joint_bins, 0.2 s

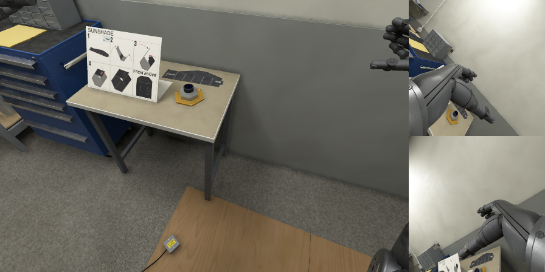R joints 18 26 29 134 63 -59 66, 472 -280 501, 55 84 1, 79 -52 32, 81, tips 13 -10 103, 18 89 104, 3 90 105, -11 90 102, -24 88 86. L joints 22 62 24 142 55 -61 119, 436 265 581, 64 -77 1, -77 -63 -12, 81, tips 13 10 103, 18 -89 104, 3 -89 105, -11 -90 102, -24 -88 86. Torso joints 755. Base. Head 3 49. Camera 128 5 646, 66 3 -75, 5 -100 0

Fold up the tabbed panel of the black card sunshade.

128 128 129 128 128 128 128 255 128 128 128 128 128 128 128 128 128 128 128 128 128 128 128 128 128 129 128 128 128 128 255 128 128 128 128 128 128 128 128 128 128 128 128 128 128 128 128 169 101 134 128 128
